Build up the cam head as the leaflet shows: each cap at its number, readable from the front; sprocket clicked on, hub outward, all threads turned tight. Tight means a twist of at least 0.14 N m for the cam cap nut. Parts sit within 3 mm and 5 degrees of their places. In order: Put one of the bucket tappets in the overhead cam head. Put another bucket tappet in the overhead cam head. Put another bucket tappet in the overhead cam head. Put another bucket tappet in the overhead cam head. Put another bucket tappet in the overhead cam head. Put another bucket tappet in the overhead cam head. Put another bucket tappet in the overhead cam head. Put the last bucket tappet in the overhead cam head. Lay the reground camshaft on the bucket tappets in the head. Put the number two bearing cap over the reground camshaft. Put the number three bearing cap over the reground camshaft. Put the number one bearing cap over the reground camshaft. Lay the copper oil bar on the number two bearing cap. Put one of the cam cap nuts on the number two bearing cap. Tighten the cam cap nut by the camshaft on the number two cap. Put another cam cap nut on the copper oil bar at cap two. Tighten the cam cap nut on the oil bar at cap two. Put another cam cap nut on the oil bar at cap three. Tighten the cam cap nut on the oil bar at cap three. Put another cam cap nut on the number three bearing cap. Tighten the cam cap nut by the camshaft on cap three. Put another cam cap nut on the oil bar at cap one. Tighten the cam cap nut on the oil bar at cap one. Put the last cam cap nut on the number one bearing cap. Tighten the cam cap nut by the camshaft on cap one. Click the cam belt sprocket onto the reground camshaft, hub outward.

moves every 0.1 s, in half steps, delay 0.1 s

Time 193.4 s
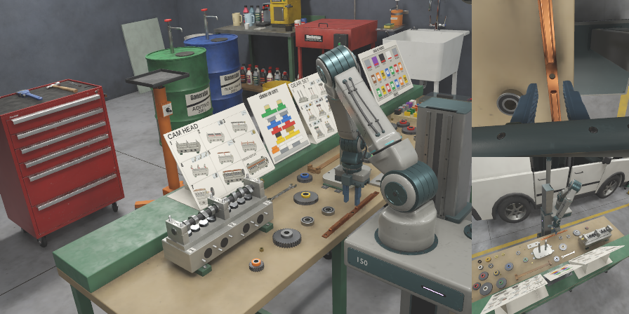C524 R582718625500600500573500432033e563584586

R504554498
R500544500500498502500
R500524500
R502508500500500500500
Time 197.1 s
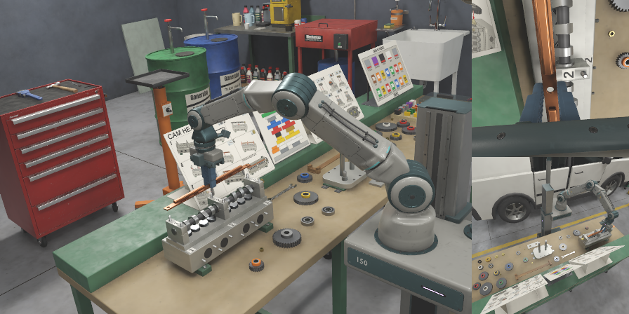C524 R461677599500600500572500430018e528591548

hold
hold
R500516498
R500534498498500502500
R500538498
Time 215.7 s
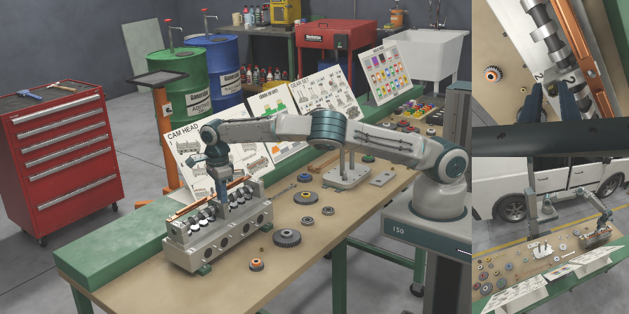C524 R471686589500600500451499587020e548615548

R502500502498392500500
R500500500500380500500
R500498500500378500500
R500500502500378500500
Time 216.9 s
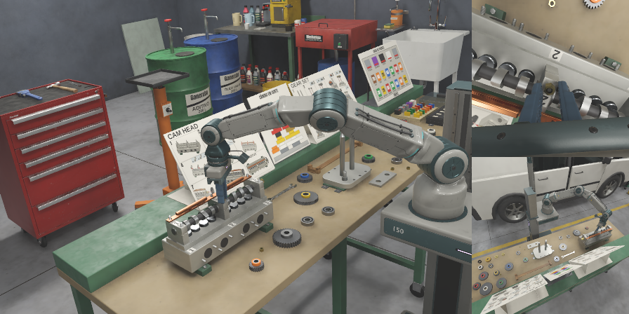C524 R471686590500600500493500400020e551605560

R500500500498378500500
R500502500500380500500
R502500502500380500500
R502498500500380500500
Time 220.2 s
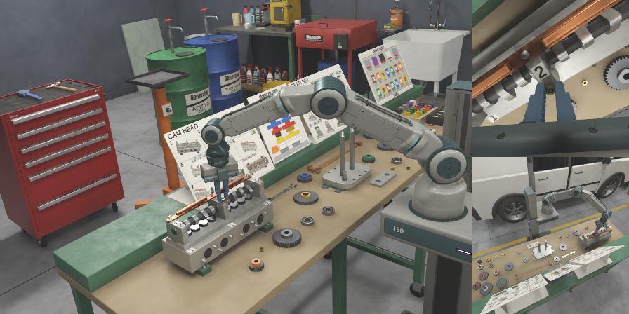C524 R471686589500600500600500509012e553602569

R500500498500620500500
R500500498500620500500e493512467
R500500496500620500500
R500500496500622500500
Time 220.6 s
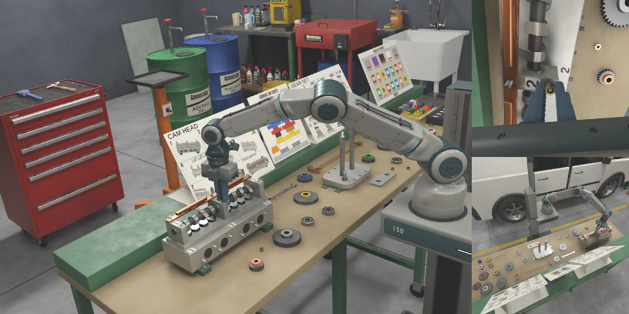C524 R471686590500600500572500430012e552604563

R500500496500622498500
R500500496500620498500
R501500494500620500500
R501500494500620500500
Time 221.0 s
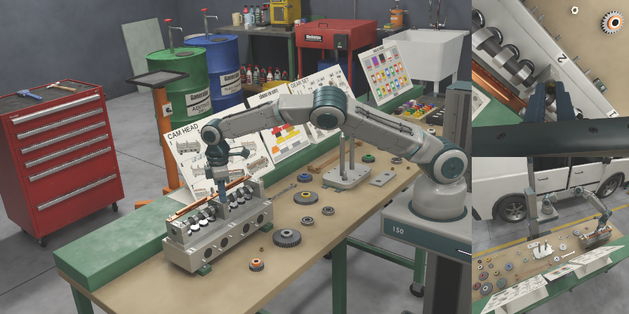C524 R471686590500600500492500400012e551606559

R501500494500620500500
R499500494500620500500e493518473
R499500494500622500500
R499500492500622500500
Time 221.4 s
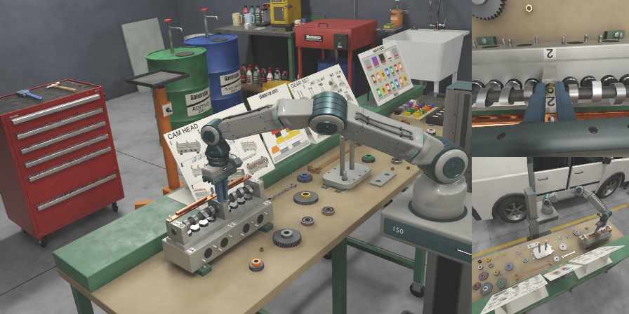C524 R471686590500600501419500442012e549609554

R499500492500620500500
R499500492500620500500
R499500492500620502500e494518479
R499500492500620502500e494520477
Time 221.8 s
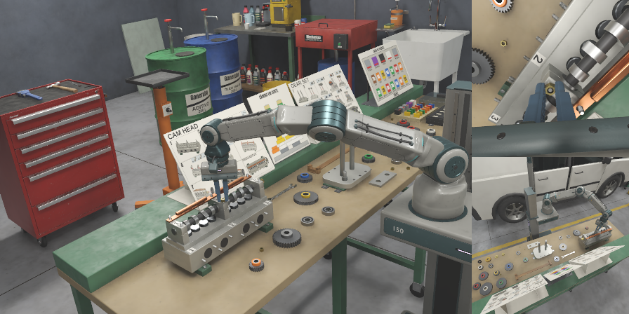C524 R471686590500600501403500525012e548613550

R499500492500620500500e494520481
R499500492498608500500e496518485
R499500492498584502500
R499500492500554502510
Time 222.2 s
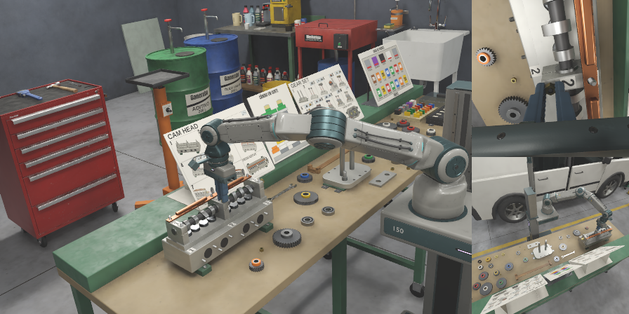C524 R471686590500600501451500587012e547616547

R499500492498524500508
R499500492498506500500
hold
R500500498500486500500
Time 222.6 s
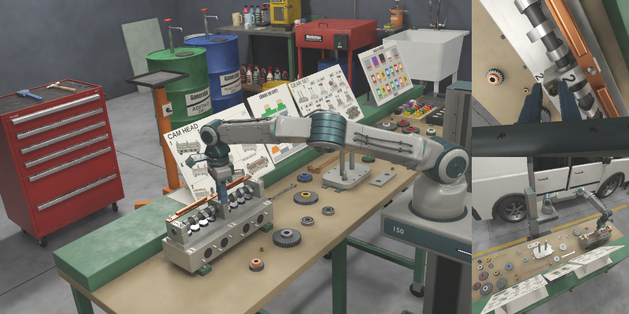C524 R471686589500600500467500594021e547617547

R500500498500462500500
R500500500498432500500
R502500500498404500500
R502500500498386500500
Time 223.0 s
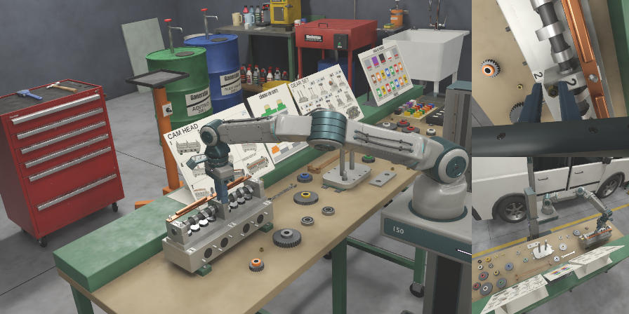C524 R471686589500600500437500578020e548615549

R500500502500378500500
R500500502500378500500e504486515
R500498502500380500500
R500500500500380500500
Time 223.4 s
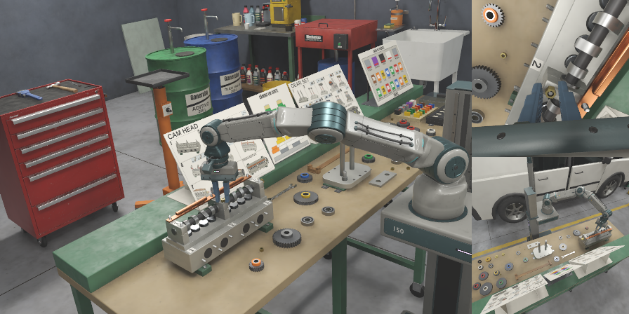C524 R471686589500600500400500503020e549611552

R502500502498378500500
R502498502498378500500
R500498500500380500500e506486517
R500500500500380500500
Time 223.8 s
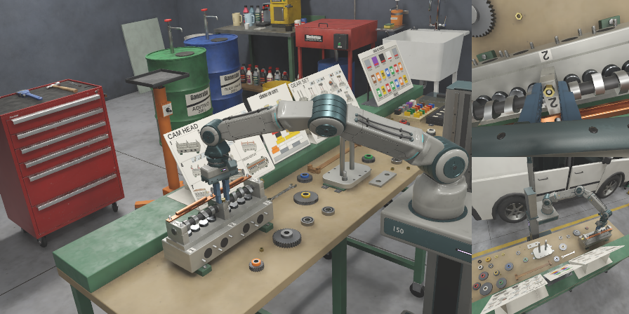C524 R471686590500600500434500425020e550607557

R500500500500378500500
R500500502500378500500
R502498500500380500500
R500500500498380500500e506492519
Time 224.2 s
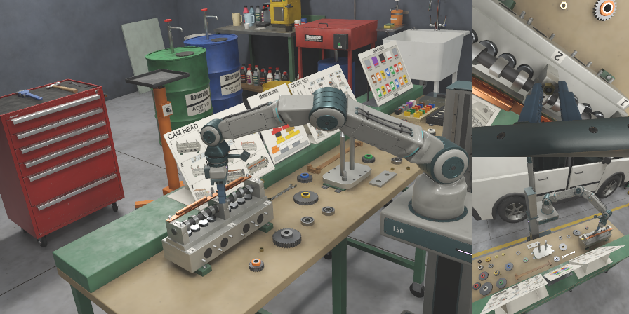C524 R471686589500600500515500401020e551605561

R500500502498380500500
R500500500500378500500
R502498500500378500500
R502500500500380500500
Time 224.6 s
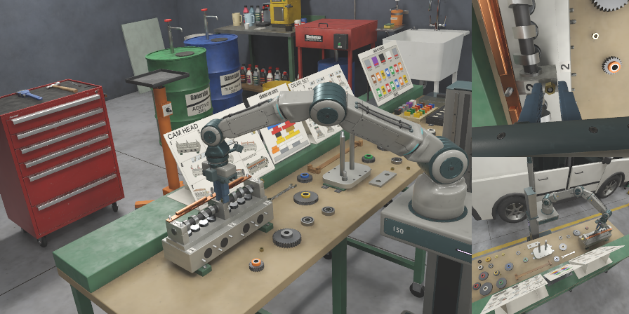C524 R471686589500600500585500448020e552603566

R500500502500380500500
R500500502500380500500
R500498500498378500500
R500500500498392500500
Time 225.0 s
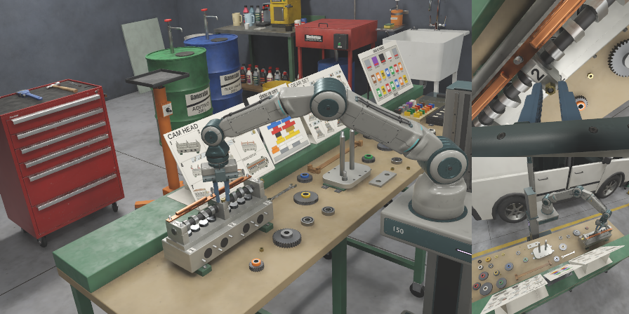C524 R471686589500600500595500531020e553602572

R500500500500416500500
R500500500500446500500
R500500498500474500500
hold
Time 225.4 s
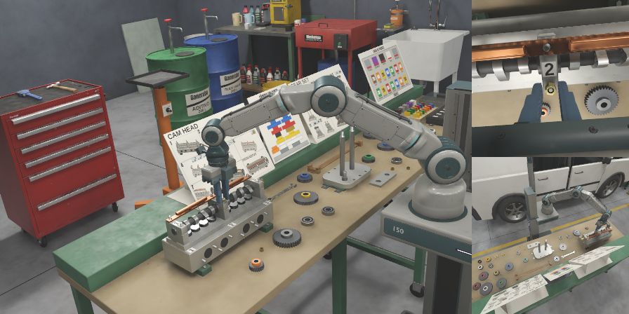C524 R471686589500600500565500576020e554601575

hold
hold
R500500500500502500480
R500500502
hold
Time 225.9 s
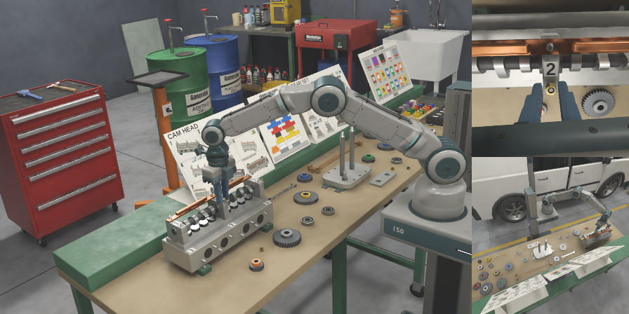C524 R471686589500600500565500576013e554601575

hold
R500500500500512502500e499498490
R500500500500536502500
R500500500500566500500
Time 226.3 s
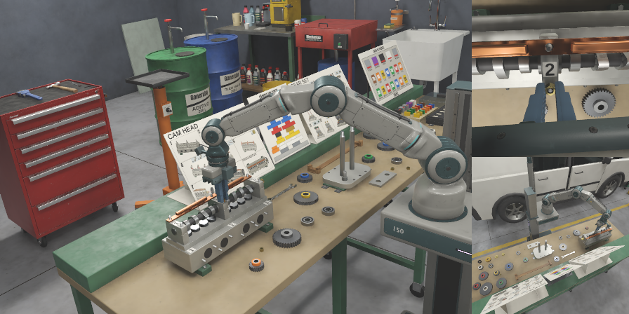C524 R471686589500600500570500572012e554601574

R500500498500596500500
R500500498500614500500
R500500498500620500500
R500500498500620500500
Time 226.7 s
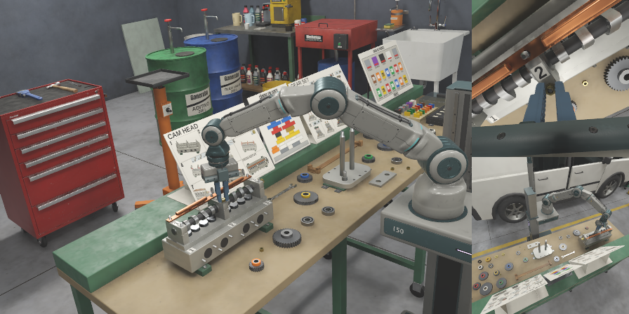C524 R471686590500600500600500510012e553602569

R500500498500620500500
R500500498500622500500e493510467
R500500498500622500500
R498500496500620498500
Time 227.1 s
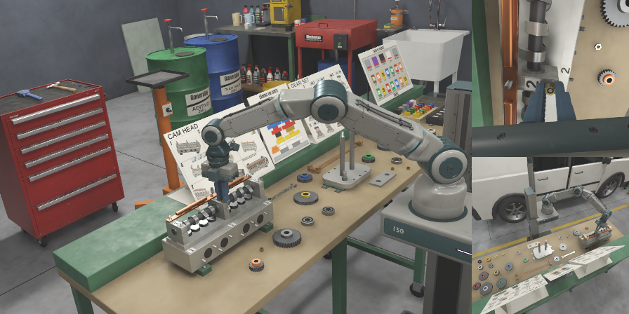C524 R471686590499600500571500430012e552604563

R498500496500620500500
R498500496500620500500
R498500496500620500500
R499500494500620500500
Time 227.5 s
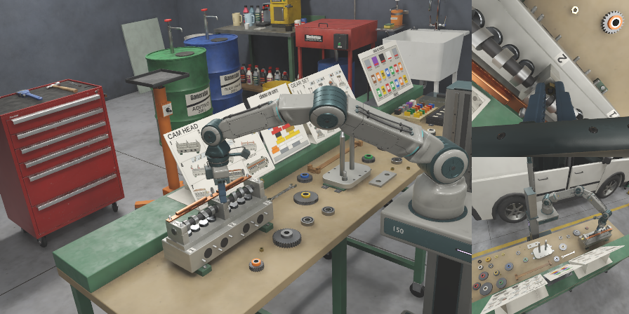C524 R471686590500600500492500400012e551606559

R499500494500622500500e493516473
R499500494500622500500
R499500494500620500500
R499500494500620500500
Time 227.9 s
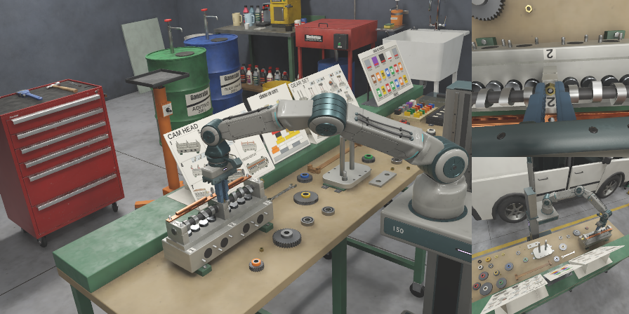C524 R471686590500600500418500442012e549609554

R499500494500620500500e494520477
R499500494500620500500
R499500492500620500500
R499500492500620500500
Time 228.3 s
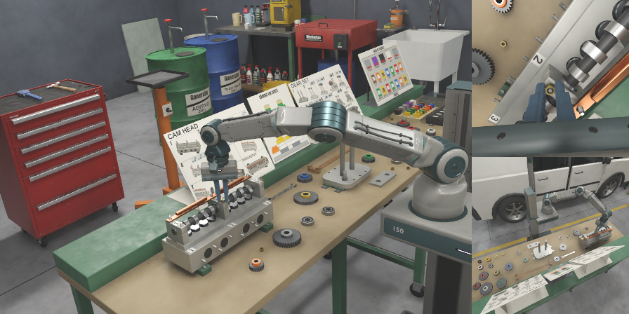C524 R471686590500600500403500525012e548613550

R499500492500620500500
R499500492500608502500e496516481
R499500492500586502500e496516483
R499500492500554500510
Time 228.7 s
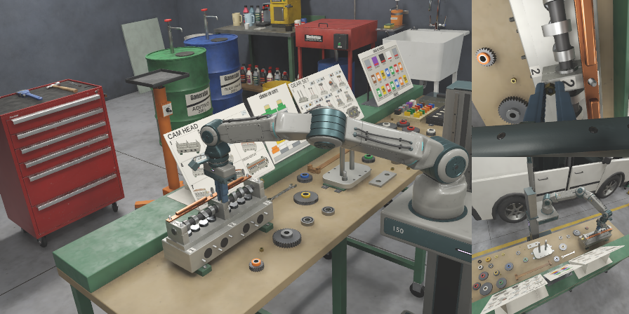C524 R471686590500600501451499587012e547616547

R499500492498524500508
hold
R502500502
R502500500500486500500
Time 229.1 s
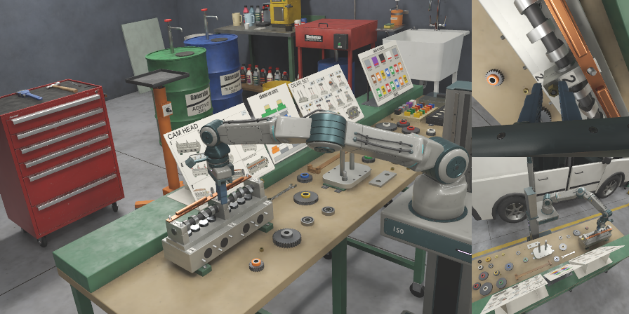C524 R471686589500600500467500594021e547617547

R502500500500464500500
R500500500500432500500
R500500500498402500500
R500500500498386500500
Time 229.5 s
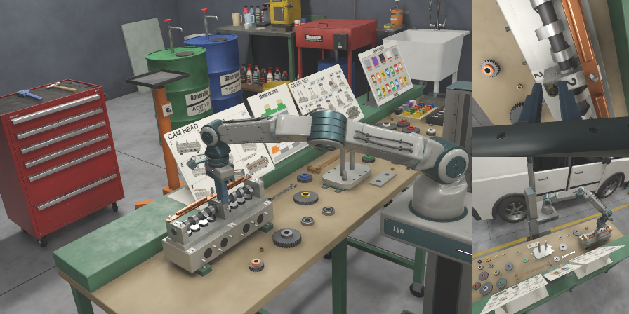C524 R471686589500600500437500578020e548615549

R500498502500380500500e505484513
R500498502500380500500
R500500500500380500500
R500500502500378500500
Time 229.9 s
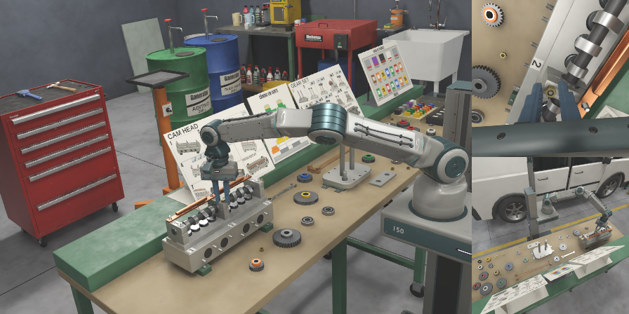C524 R471686589500600500400500503020e549611552

R502500500500378500500
R500498500498380500500e506488517
R502500500498380500500
R500500500500378500500
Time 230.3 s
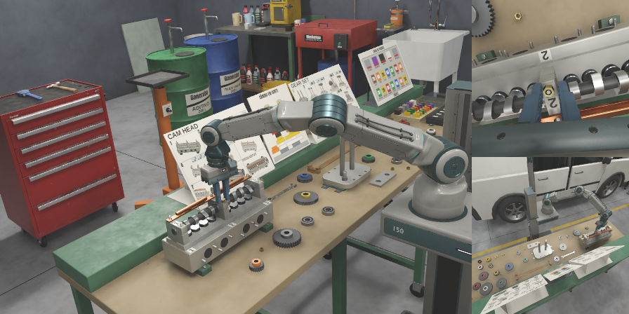C524 R471686589500600500433500426020e550608556

R500498500500378500500
R500498502500380500500
R500500502500380500500
R502500502500378500500
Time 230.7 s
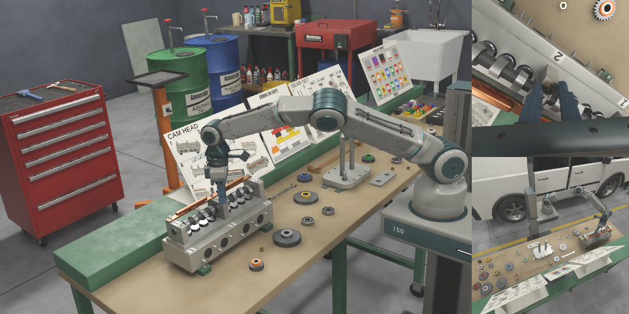C524 R471686590500600500514500401020e551605561

R502500500500378500500
R500500500498380500500e504494519
R500500500500380500500
R500500500500380500500
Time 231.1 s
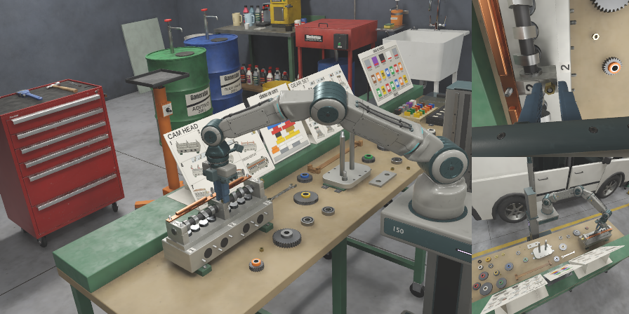C524 R471686590500600500585500447020e552603566

R500498500500380500500
R500500502500378500500
R500500500500378500500
R502500500498392500500
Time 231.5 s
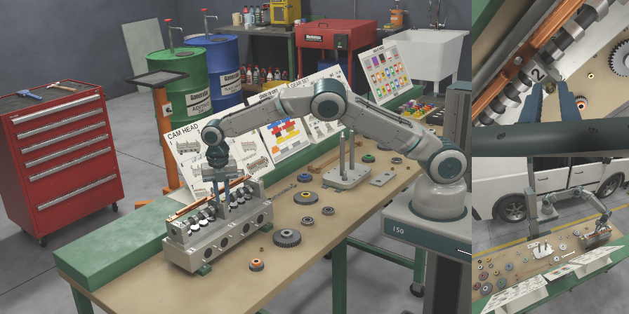C524 R471686589500600500595500532020e553602572

R502500502498416500500
R500500500500446500500
R498500498500476500500
hold
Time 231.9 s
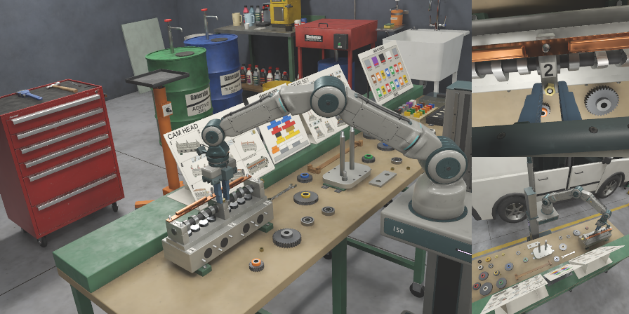C524 R471686589500600500565500576020e553601575

R502500502500500500500
hold
hold
hold
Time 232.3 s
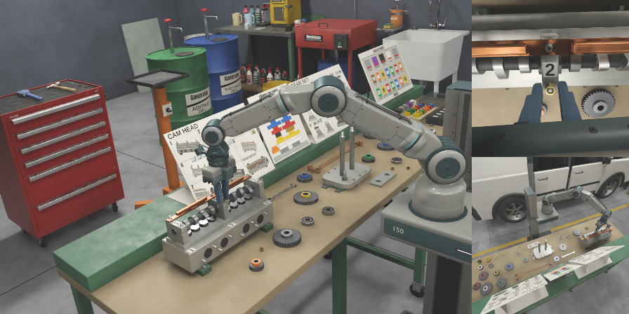C524 R471686589500600500565500576020e554601575

R498500500500500500480
hold
hold
hold
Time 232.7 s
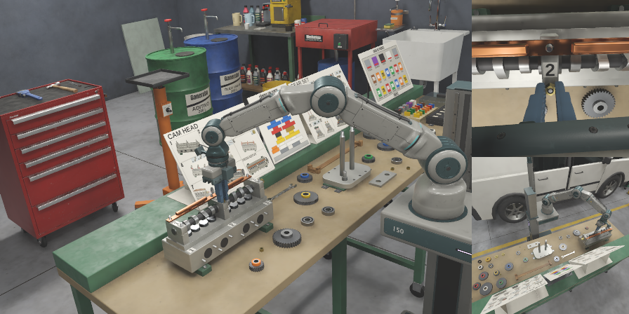C524 R471686589500600500565500576012e553601575

R500500500500504500500
R500500500500524500500
R500500498500550500500
R500500498500582500500
R500500498500606500500e495504469
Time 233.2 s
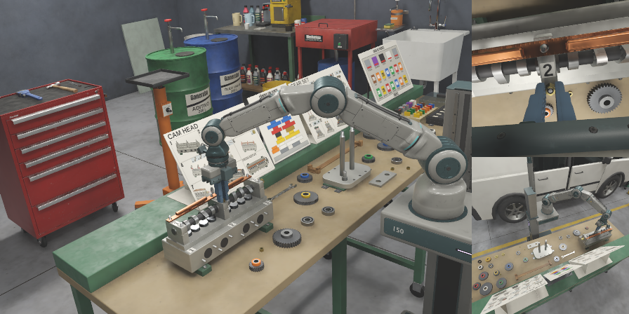C524 R471686590500600500581500558012e553602573

R500500498500618500500
R500500498502622500500
R500500498502622500500
R498500496502620500500
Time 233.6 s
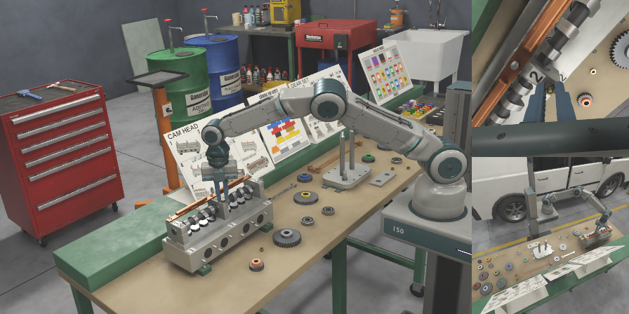C524 R471686590500600500597500477012e552603567

R498500496500620500500
R498500496500620500500
R498500496500620500500
R498500496500620500500e493514471
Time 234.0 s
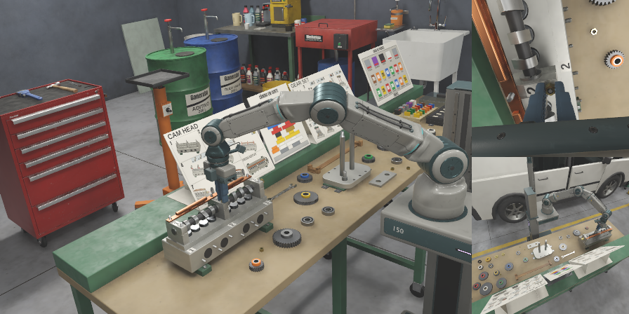C524 R471686590500600500545500411012e551605562

R498500496500622500500
R498500496500622500500
R499500494500620500500
R499500494500620500500
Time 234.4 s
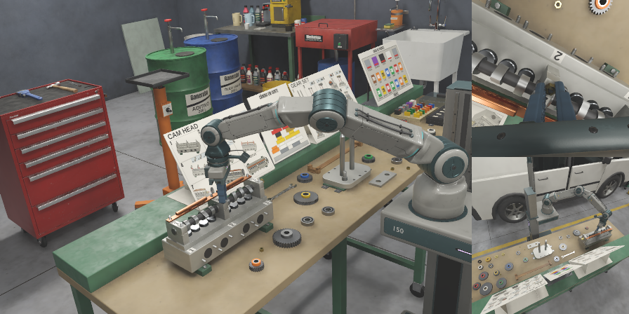C524 R471686590500600500460500408012e550607557

R499500494500620500500e495518473
R499500494500620500500
R499500494500620500500
R499500494500622500500
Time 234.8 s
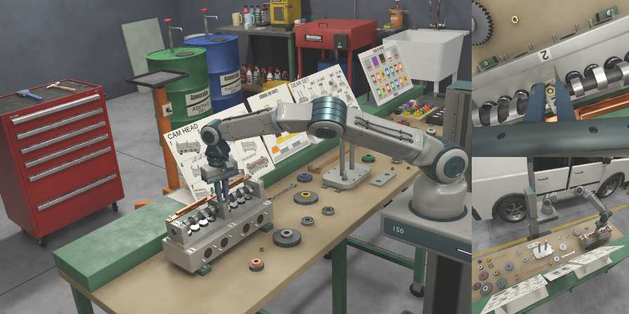C524 R471686590500600500404500471012e549611553

R499500494500622500500
R499500494500620500500e494520479
R499500494500620500500
R499500494500616500500
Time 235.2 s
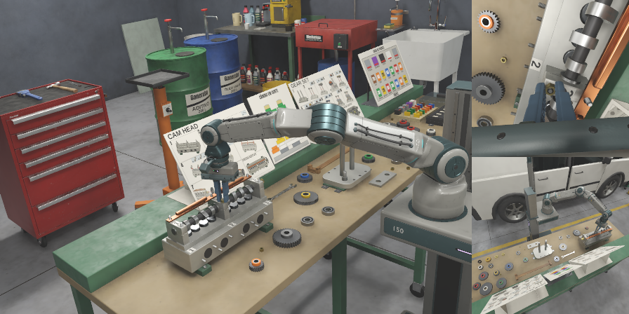C524 R471686590500600500416500555012e548615549

R499500492500596500500
R499500492500570500510
R499500492500538500508
R500500496500514500500
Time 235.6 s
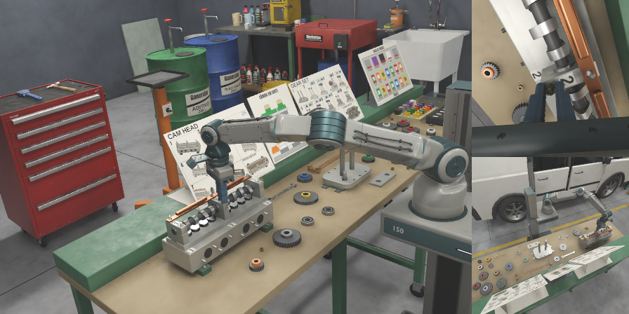C524 R471686589500600500464500593022e547616547

R502500502
R502500500500496500500
R502500500500476500500
R500500500500450500500e502498502
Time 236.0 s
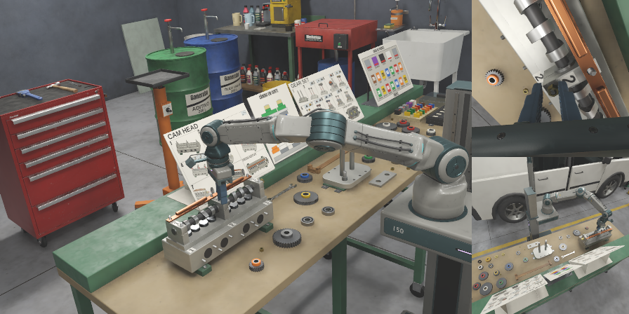C524 R471686589500600500464500593020e547616547

R500500500498416500500
R500500500500392500500
R500500502500382500500
R500500500500380500500
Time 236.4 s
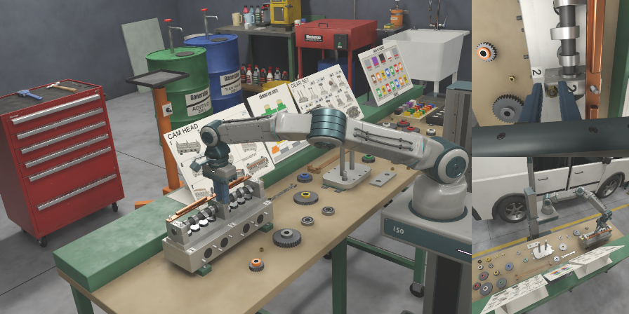C524 R471687589500600500416500554020e548613550

R500500500500378500500e504486515
R500498502500378500500
R502500500500380500500
R502498502498380500500
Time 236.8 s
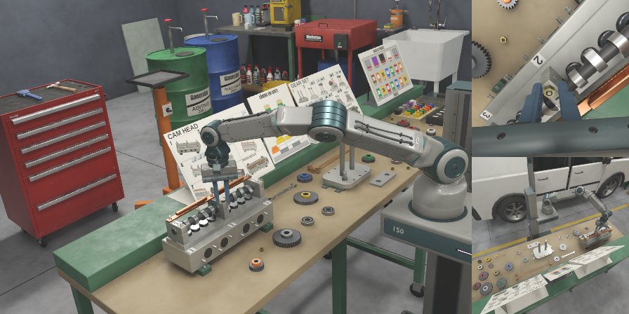C524 R471687589500600500404500470020e549610553

R500498500498378500500
R500500500500378500500e504488519
R500500500500380500500
R502500502500380500500
